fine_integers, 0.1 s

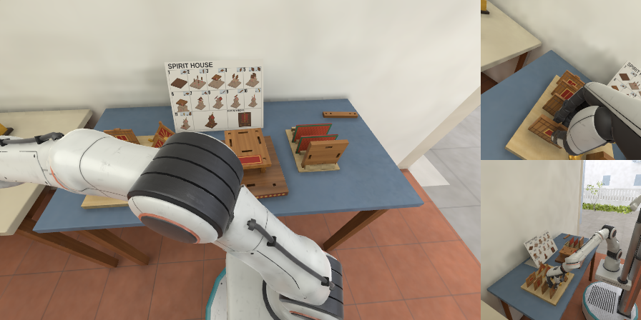R 403 602 78, 0 1 -100, 100 1 0, 3, tips 21 54 177, 34 78 179, 9 79 178, -14 57 88, -30 56 79. Base. Head -4 51. Camera 16 154 615, 63 -5 -78, -7 -100 0
40334,60171,7788,-22087,-22275,-58,297,2119,5394,17677,3408,7760,17867,863,7882,17791,-1378,5667,8790,-2982,5649,7884,0,0,0,-693,8886

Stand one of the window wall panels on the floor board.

40326,60164,7801,-22079,-22281,-50,0,2245,7066,17118,3208,6901,17572,817,7210,17504,-1378,5767,8390,-2982,5749,7584,3,-12,0,-697,8886
